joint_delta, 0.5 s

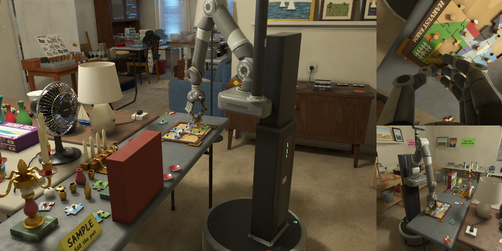R joints 7 34 -2 129 -1 19 -73, 457 -57 80, 0 0 -100, 54 84 0, 8, tips 0 -16 175, 30 14 177, 0 15 178, -30 14 177. Torso joints 779. Base. Camera -743 1473 722, 60 -72 -34, -77 -63 -2

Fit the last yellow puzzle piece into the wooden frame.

R510501568525360475325492t500502499i500500500m500498499r500500500
